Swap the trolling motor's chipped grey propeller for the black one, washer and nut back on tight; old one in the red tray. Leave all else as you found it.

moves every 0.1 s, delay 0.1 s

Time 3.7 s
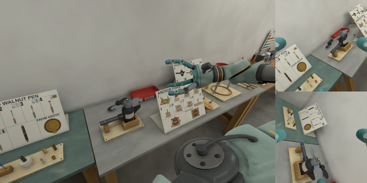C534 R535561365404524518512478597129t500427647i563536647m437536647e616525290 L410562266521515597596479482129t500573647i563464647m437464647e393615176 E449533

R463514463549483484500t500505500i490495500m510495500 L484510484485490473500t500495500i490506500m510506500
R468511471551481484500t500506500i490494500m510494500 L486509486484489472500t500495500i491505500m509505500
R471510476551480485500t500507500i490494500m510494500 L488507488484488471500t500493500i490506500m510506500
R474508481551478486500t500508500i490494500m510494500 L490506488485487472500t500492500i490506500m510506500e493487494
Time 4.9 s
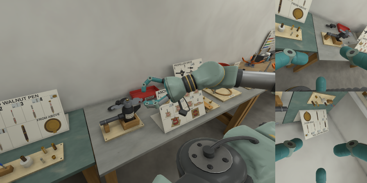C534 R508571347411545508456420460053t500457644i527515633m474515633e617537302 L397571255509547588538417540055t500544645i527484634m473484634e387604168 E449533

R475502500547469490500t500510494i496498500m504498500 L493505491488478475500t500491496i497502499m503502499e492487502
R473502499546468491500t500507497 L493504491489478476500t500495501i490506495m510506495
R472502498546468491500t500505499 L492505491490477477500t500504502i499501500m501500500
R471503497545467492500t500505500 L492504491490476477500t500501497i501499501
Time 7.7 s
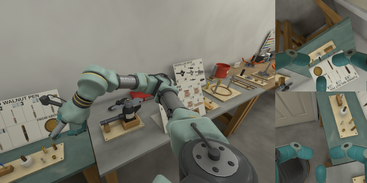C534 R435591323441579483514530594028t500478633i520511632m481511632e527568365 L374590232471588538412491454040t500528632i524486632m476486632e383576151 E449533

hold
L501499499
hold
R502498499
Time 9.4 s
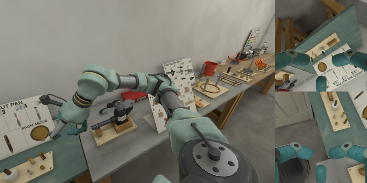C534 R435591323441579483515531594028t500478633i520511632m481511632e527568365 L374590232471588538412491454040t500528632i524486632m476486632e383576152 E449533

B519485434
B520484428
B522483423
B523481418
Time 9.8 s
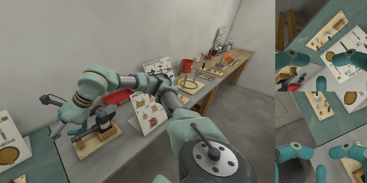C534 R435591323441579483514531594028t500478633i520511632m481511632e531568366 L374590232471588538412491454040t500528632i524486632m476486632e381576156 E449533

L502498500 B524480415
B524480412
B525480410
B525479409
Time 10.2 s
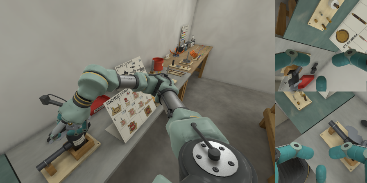C534 R435591323441579483514531594028t500478633i520511632m481511632e528568365 L375590232471588538412491454040t500528632i524486632m476486632e384576151 E449533

B525479410
B525479411
B524480413
B523481415
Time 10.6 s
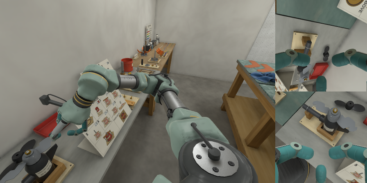C534 R435591322441579483514531594028t500478633i520511632m481511632e528568365 L375590232471588538412491454040t500528632i524486632m476486632e384576151 E449533

B522482420
B522483424
B520484431
B518486436
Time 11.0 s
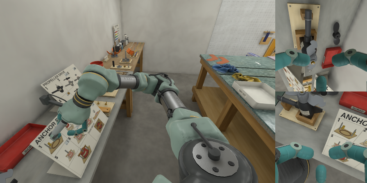C534 R435591322441579483514531594028t500478633i520511632m481511632e528568365 L375590232471588538412491454040t500528632i524486632m476486632e383576151 E449533

B516487444
B514489451
B511491460
B509494469
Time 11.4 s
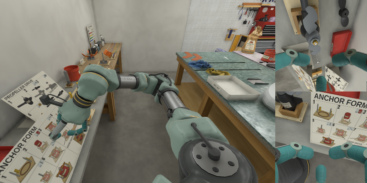C534 R435591322441579483514531594028t500478633i520511632m481511632e530568365 L375590232471588538412491454040t500528632i524486632m476486632e382576153 E449533

B506495478
B504497487
B502499492
B506499486
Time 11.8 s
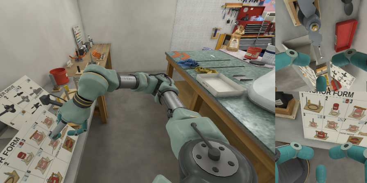C534 R435591322441579483514531594028t500478633i520511632m481511632e528568364 L375590232471588538412491454040t500528632i524486632m476486632e383576151 E449533

B512497470
B520494452
B525493439
B529492430
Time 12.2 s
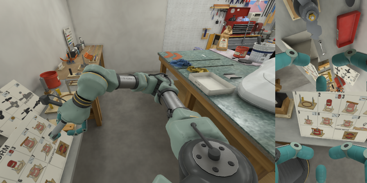C533 R435590323441579484514530594028t500478633i520511632m481511632e528568368 L374589233471587539412491454040t500528632i524486632m476486632e380576157 E449533

B530491427
B529491430
B525492439
B519495452
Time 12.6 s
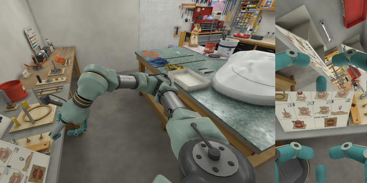C534 R435591322441579483515531594028t500478633i520511632m481511632e528568364 L375590232471588538412491454040t500528632i524486632m476486632e384576151 E449533

B512497469
hold
hold
hold
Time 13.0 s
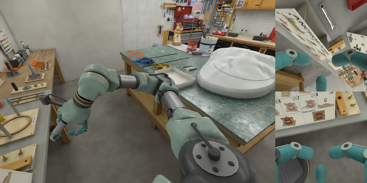C534 R436591322441579483514531594028t500478633i520511632m481511632e528568364 L375589231471588538412491454040t500528632i524486632m476486632e384576150 E449533

hold
hold
hold
hold
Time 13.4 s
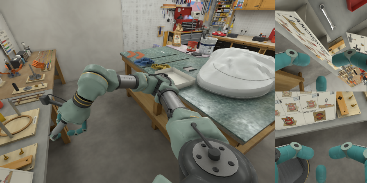C534 R435590323441579483514531594028t500478633i520511632m481511632e527568366 L374590232471588538412491454040t500528632i524486632m476486632e383576152 E449533

hold
hold
hold
hold
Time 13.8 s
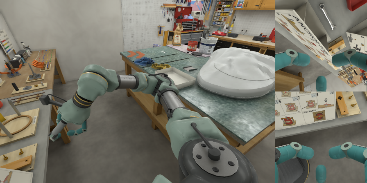C534 R435591322441579483514531594028t500478633i520511632m481511632e527568365 L375590232471588538412491454040t500528632i524486632m476486632e383576151 E449533

hold
hold
E510502
E532506
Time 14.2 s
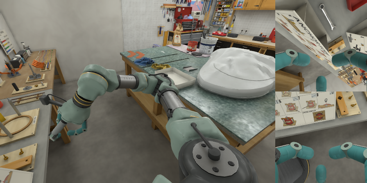C534 R435591323441579483514531594028t500478633i520511632m481511632e527568365 L374590232471588538412491454040t500528632i524486632m476486632e383576151 E449533

E564512
E598519
E628525
E650529
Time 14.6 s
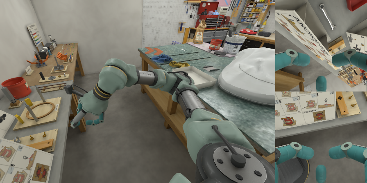C536 R454590334439579495532531590028t500478633i520511632m481511632e552568358 L377589256479588543405491471040t500528632i524486632m476486632e370575175 E460535

E662531
E662531
E651529
E629525
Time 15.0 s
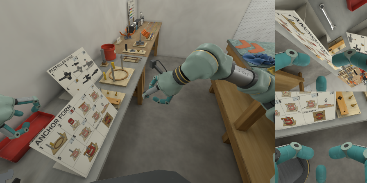C542 R514588344445579527573531561028t500478633i520511632m481511632e611565314 L408587317504588548403491524040t500528632i524486632m476486632e361573251 E491541

E598519
E562512
hold
hold
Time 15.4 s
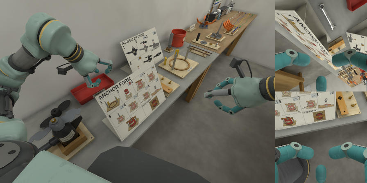C548 R571586322467579552594531513028t500478633i520511632m481511632e638564246 L467585354528588539430491571040t500528632i524486632m476486632e392571322 E522548

hold
hold
hold
hold
L498504511
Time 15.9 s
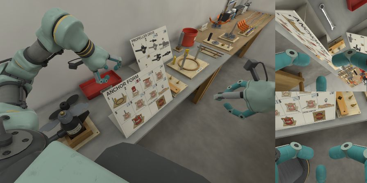C548 R575586319469579553595531509028t500478633i520511632m481511632e639563240 L472585355530588538433491574040t500528632i524486632m476486632e396571327 E525548

L496512524501500500500
L493526542503500498500
L492540552506500497500
L491554553508500496500
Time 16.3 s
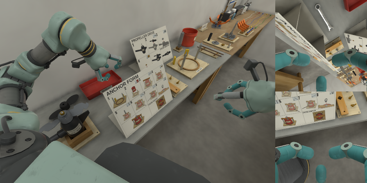C548 R575586319469579553595531509028t500478633i520511632m481511632e638563240 L471590364531587539433491574040t500528632i524486632m476486632e395573326 E525548

L492565547510499496500
L493573535
L496578525503499500500
L498581514495500505500
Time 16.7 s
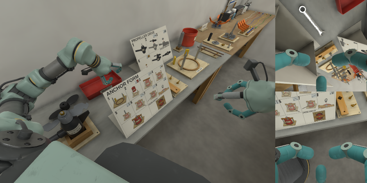C548 R575586319469579553595531509028t500478633i520511632m481511632e639563240 L469611380534582546433487573040t500528632i524486632m476486632e393586318 E525548

L500583507488500510500
L501582503484500513500
L502579501483500513500e530516515
L501565500487500509500e523510512
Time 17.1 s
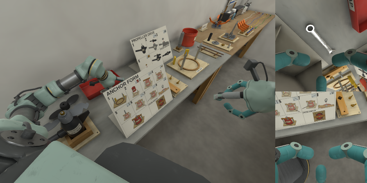C548 R575586319469579553595531509028t500478633i520511632m481511632e639563240 L468635383527589537434489574040t500528632i524486632m476486632e399597317 E525548

L500549498492500506500e515505508
L499528498e508503504
hold
hold
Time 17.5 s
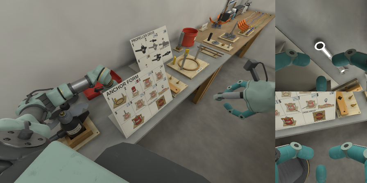C548 R575586319469579553595531509028t500478633i520511632m481511632e638563240 L468655382519595525435493575040t500528632i524486632m476486632e404599320 E525548

hold
hold
hold
hold
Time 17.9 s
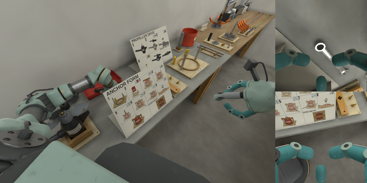C548 R575586319469579553595531509028t500478633i520511632m481511632e639563240 L468656383519595526435493575040t500528632i524486632m476486632e405600320 E525548

L500498498
L500497498
L500497498
hold
hold
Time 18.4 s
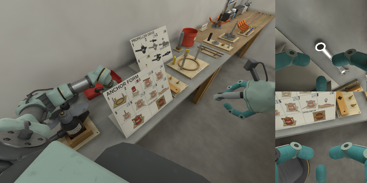C548 R575586319469579553595531509028t500478633i520511632m481511632e639563240 L468655382519595526435493575040t500528632i524486632m476486632e404599320 E525548

hold
Le501496504
Le498489507
Le496482510
Le496478511
Le496477511
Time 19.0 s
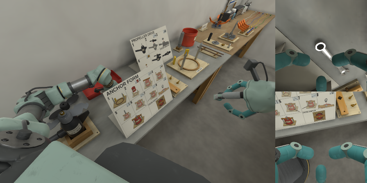C548 R575586319469579553595531509028t500478633i520511632m481511632e639563240 L468655382519595526435492575040t500528632i524486632m476486632e403596321 E525548

Le497477511
Le498478511
Le499479511
hold
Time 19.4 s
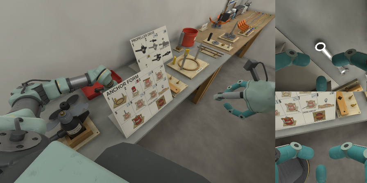C548 R575586319469579553595531509028t500478633i520511632m481511632e639563240 L468655382519595526435492575040t500528632i524486632m476486632e402589324 E525548

hold
hold
hold
L505509504496500503500
